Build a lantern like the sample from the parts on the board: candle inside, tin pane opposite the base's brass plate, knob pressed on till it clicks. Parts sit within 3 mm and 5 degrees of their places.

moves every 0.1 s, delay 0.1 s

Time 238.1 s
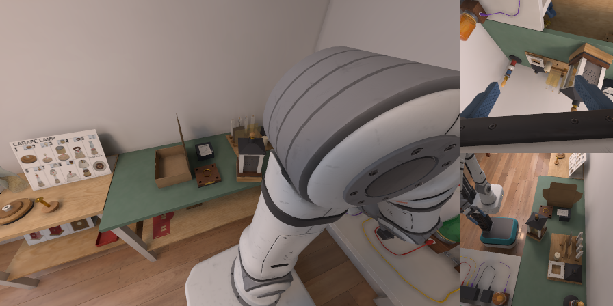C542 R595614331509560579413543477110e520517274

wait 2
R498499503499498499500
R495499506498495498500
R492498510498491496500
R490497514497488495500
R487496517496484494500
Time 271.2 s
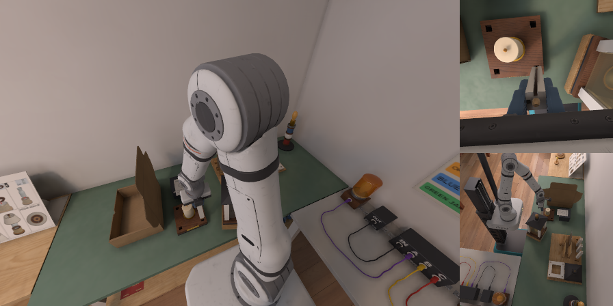C542 R464659338494599514592500539022e501521295

hold
hold
R500503500
R500507499
R500509499
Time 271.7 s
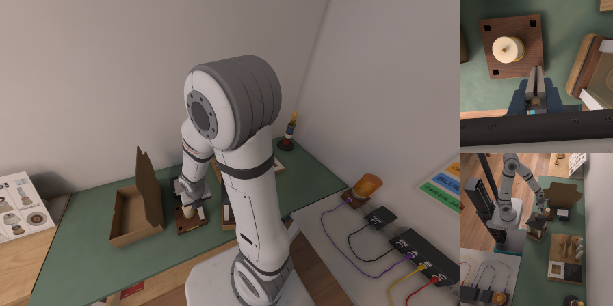C542 R464661338494599514592500539022e499522296

R499508500501500500500
R500508500
R500510499
R500509500
R500507500
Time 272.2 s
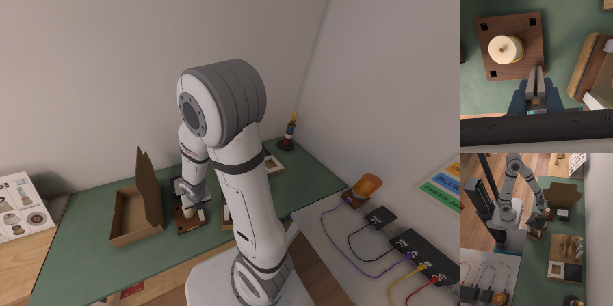C542 R464665337494599514592500539022e496524299

R500504500
hold
hold
R500501501500500500524
hold
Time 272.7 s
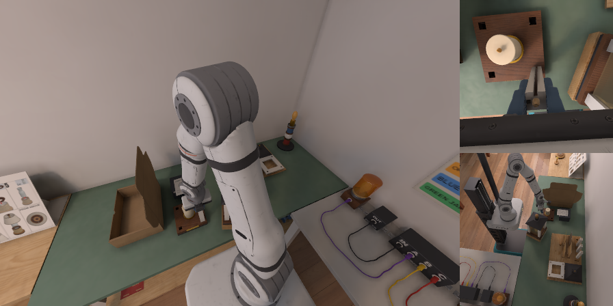C542 R464667337494599514592500539022e494524301

hold
R500500500
hold
hold
R500498500
R501491499
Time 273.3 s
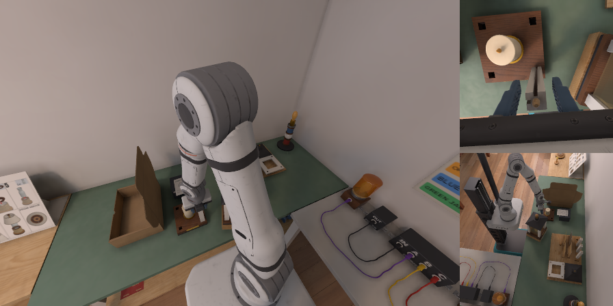C542 R464668338494599514592500539046e494525301

R501484498
R501478496
R501474496
R502469497
R503465501
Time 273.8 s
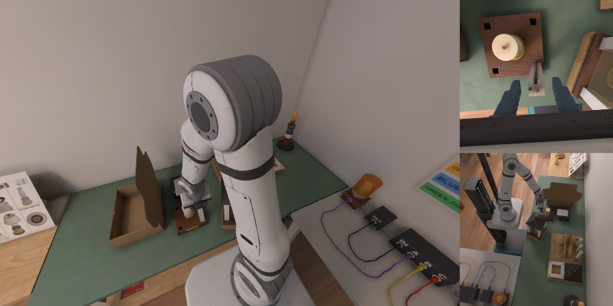C542 R464659336494599515592500539046e501521294

R505467511
R507472524500500500500
R509479539501500500500
R511484550
R513491555501500501500
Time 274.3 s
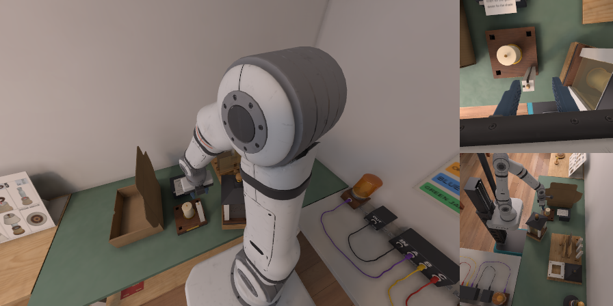C542 R467644345494599515592500539046e511518286

R514495557502500501500
R515498557
R514500557502500500500
R514502557502500500500
R513503557502500500500
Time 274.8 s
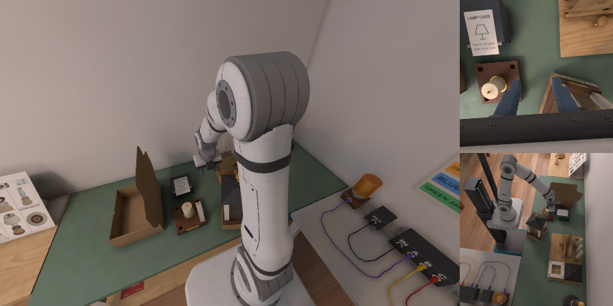C542 R474641373492598517592500539046e508521300

R514504556503500500500
R514505557
R514505557502500501500
R513505557502500501500
R513506556
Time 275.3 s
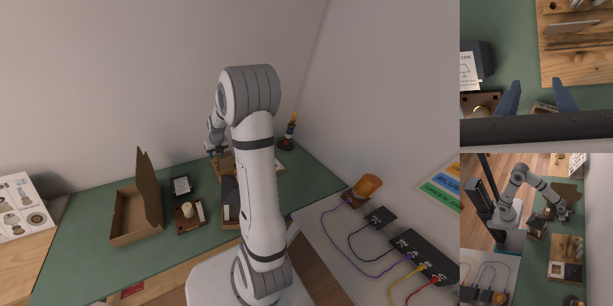C542 R481643402492598519592500540046e507529319

R513506555502500500500
R513506556502500500500
R514506556503500501500
R513507554
R513508550
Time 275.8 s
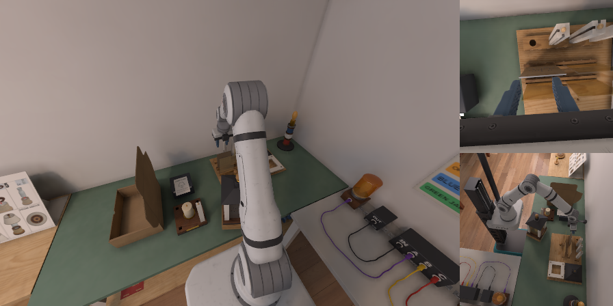C542 R488646430491597522592500540046e508542338

R509508540
R506507527502500500500
R503504513
hold
hold
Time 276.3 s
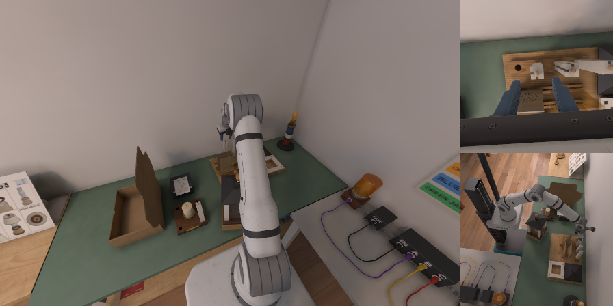C542 R492650448490597523592500540046e509553350

hold
hold
R499509503
R498518505500501500500
R497527507
R496529507
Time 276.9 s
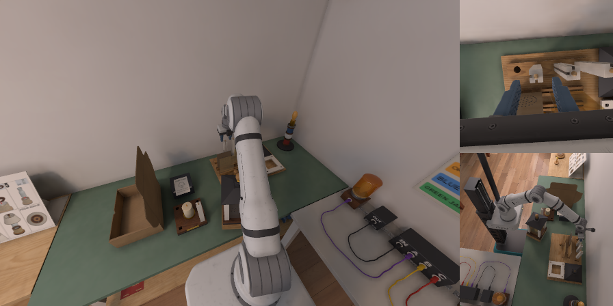C542 R492653449490597524592499539046e509555352

R497527506
R498522506
R498516504
R498511503
R499506501
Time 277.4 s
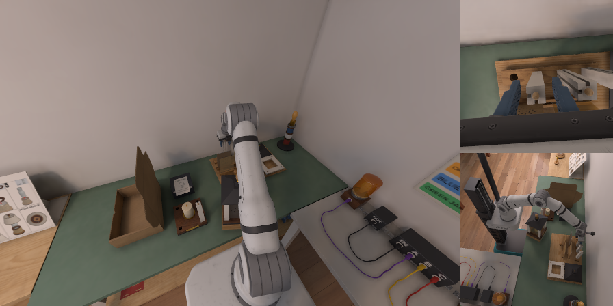C542 R491666452490597524592499539046e508563357

hold
hold
R500499500500500500460
R500500500500500500460
R500500500500500500460
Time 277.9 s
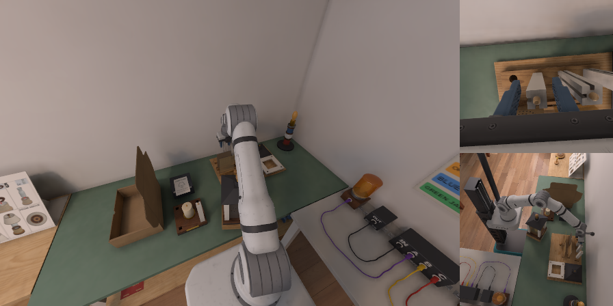C542 R491667453490597524592499539046e508564358

R500500500500500500462
hold
hold
hold
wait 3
R500493500
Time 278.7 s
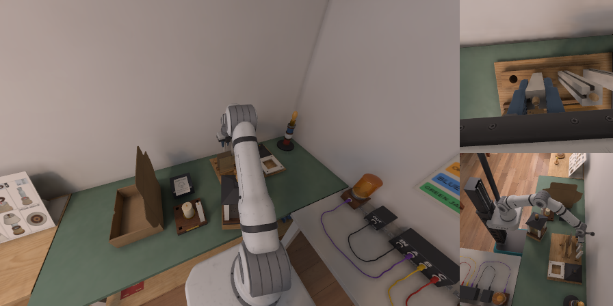C542 R490667453490597524592499539022e508564358

R500485499
R500479499
R500476498
R499467498500499500500
R497456495500497500500
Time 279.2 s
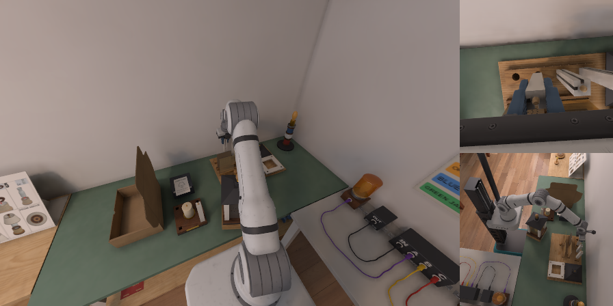C542 R490659452490597524592499539022e508561356

R494449490500495500500
R490449484500493500500
R486452478499490500500
R482457471499488500500
R478466465500485500500
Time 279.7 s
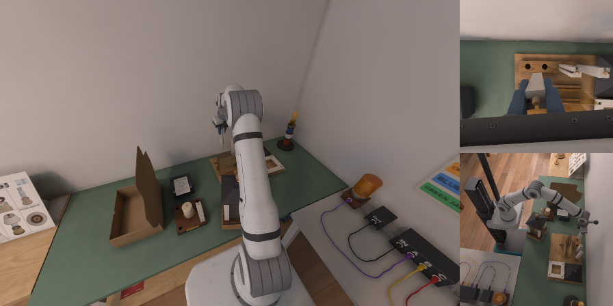C542 R487636446488597523588499548022e508549346

R475473461500483500500
R473480458499481500500
R472486456499480500500
R472493455500480500500
R472497455500480500500
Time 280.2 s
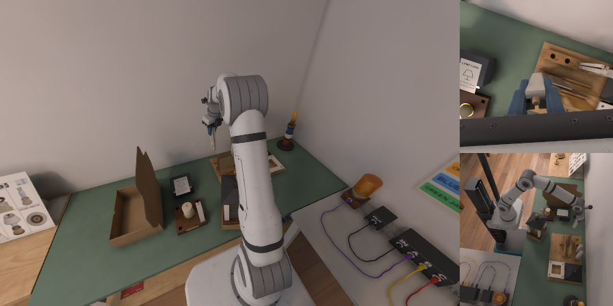C542 R472623424481597518567499575022e506536330

R473501456499480500500
R472503456499481500500
R472506456499481500500
R472507455500480501500
R473509456500480501500
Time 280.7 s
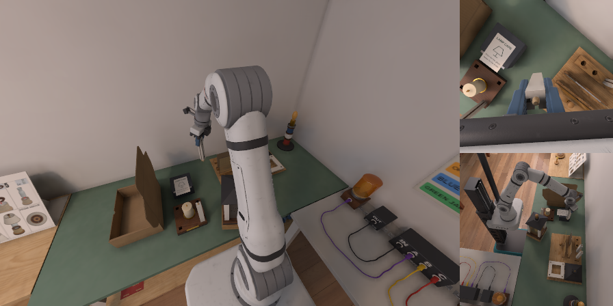C542 R458624402477597510537499593022e503529318

R473510456500480500500
R473512455499481500500
R473513456499481500500
R473515456500480500500
R473517456500480500500
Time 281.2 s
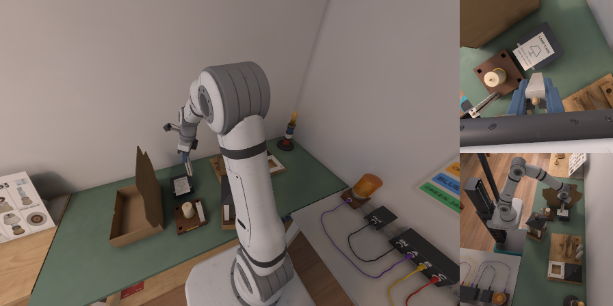C542 R444630379475597501503499600022e500526310

R473521456500481500500
R474525456499481500500
R476531459499482500500
R479535464500484500500
R484538474500488501500
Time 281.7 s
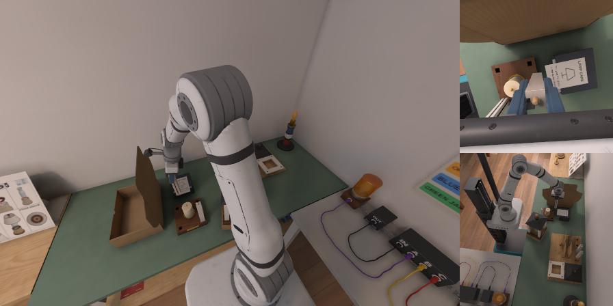C542 R431644357476597493470500595022e493527307

R490539483500492501500
R495533492
R498523497500499500500
R500511499
hold
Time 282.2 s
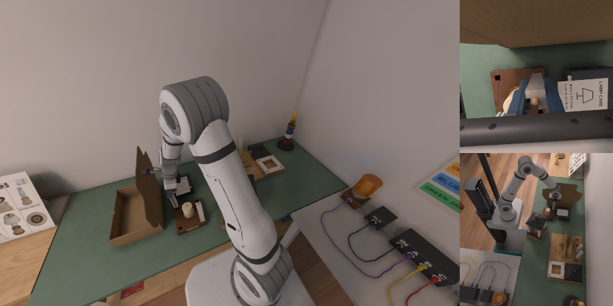C542 R427660351476597491461499592022e484532312

hold
hold
hold
R499504500
R498507500
R499509500
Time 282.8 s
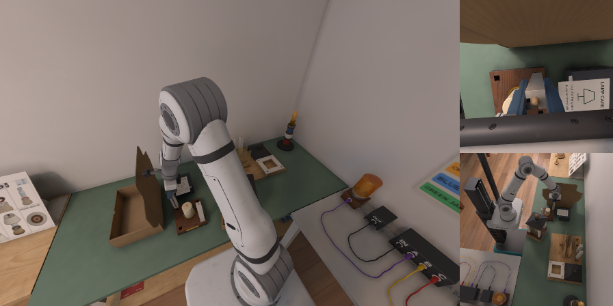C542 R427661351476597491461499592022e483533313

R500508501
R500509500
R500510500
R500509500
R500507500500500500500
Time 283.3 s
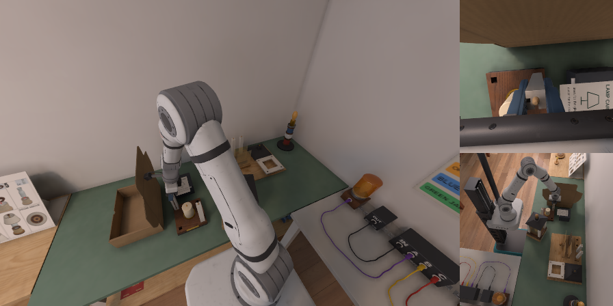C542 R427665351476597490461500592022e481535315

hold
hold
hold
R500501500500500500525
hold
hold
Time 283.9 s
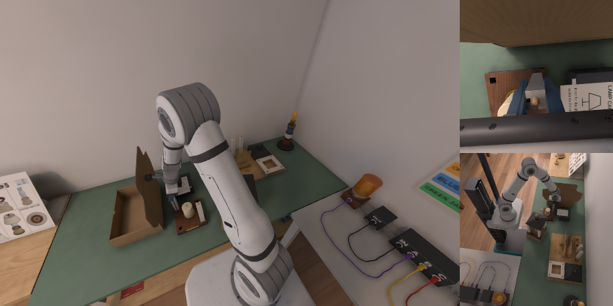C542 R427667351476597490461500592023e480536316

R500500500
hold
hold
R501495501
R503488501
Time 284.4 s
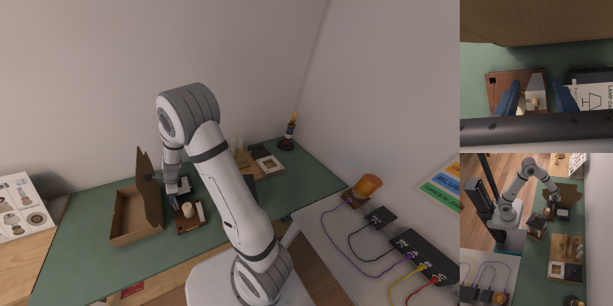C542 R427667351477597490461500592047e480536316

R505480502
R506477502
R507472503500501500500
R508467504500502500500
R509467508500505500500
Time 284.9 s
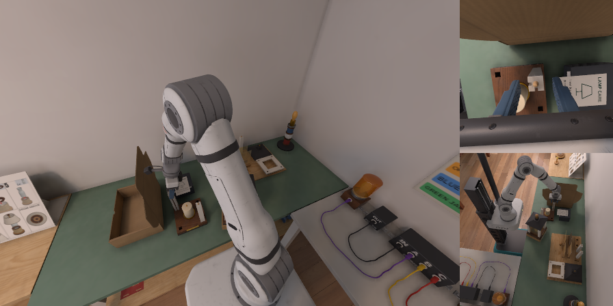C542 R430656352476597491462500592047e485531312

R510475514500510500500
R512484519500515500500
R514489522500518500500
R515493523500520499500
R515495524500520499500
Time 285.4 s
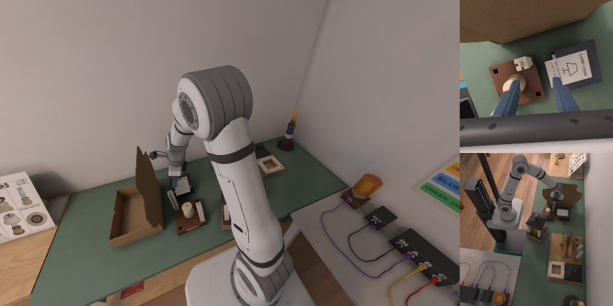C542 R435646361475597496484499599047e493527308

R515497524500520500500
R515498524500520500500
R515499524500520500500
R515499524500520499500
R516500523500520499500
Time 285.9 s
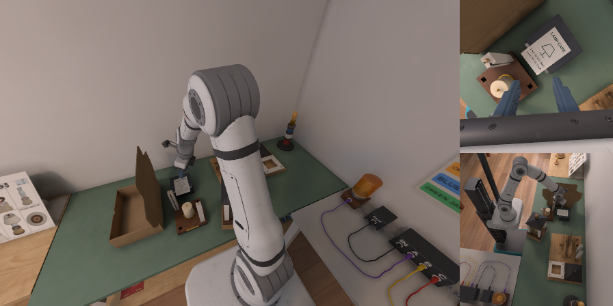C542 R443644373475597505519500598047e496527310

R516500523500520500500
R516501523500519500500
R516501524500519500500
R515501524500520499500
R516501524501520500500
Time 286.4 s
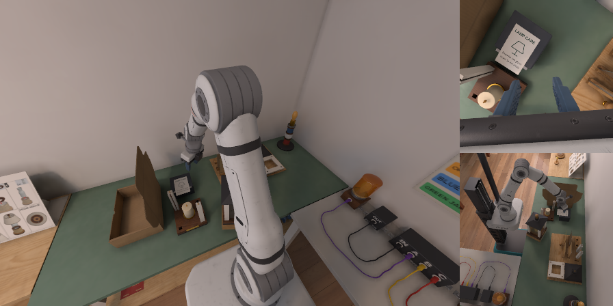C542 R451645385479597512552500586047e498528314

R516502523501520500500
R516502523500520500500
R516501523500520499500
R516501523500520499500
R516501523500520500500
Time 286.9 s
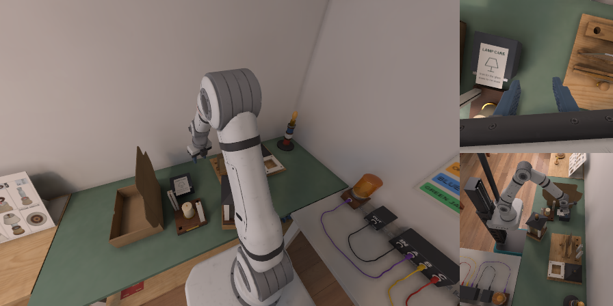C542 R459645397485597519578500562047e499530319

R516502523500520500500
R516501523500520500500
R517501522500520500500
R517501522500519500500
R516501523500519500500
